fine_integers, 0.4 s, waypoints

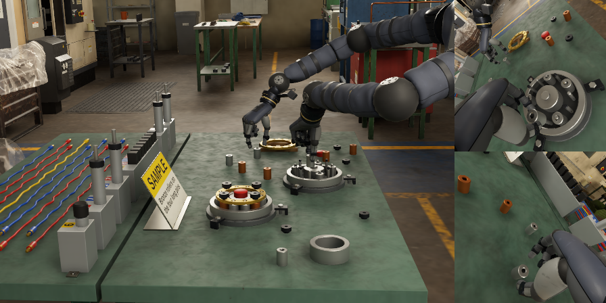R 618 -420 904, 0 0 -100, 87 50 0, 27, tips 15 18 124, 15 76 125, 7 43 74, -10 40 66, -22 39 59. L 490 -80 952, 0 0 -100, -14 99 0, 8, tips 16 -30 124, 17 -63 125, 7 -45 63, -10 -43 56, -22 -42 50. Base. Camera 753 1590 1435, -2 -96 -27, -100 2 -3
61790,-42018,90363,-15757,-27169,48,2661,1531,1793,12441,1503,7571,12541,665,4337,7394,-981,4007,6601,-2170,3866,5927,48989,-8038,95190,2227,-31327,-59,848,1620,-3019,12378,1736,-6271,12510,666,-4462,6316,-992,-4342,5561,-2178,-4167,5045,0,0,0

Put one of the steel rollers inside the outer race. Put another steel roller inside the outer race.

61817,-42043,89607,-15627,-27294,5,1918,1531,2243,12441,1503,7121,12541,666,4338,7405,-983,4014,6588,-2151,3866,5929,49116,-8065,94387,2243,-31329,-14,0,1841,-5138,11664,1932,-4181,11708,667,-4464,6307,-1025,-4283,5582,-2062,-3991,5188,0,0,0
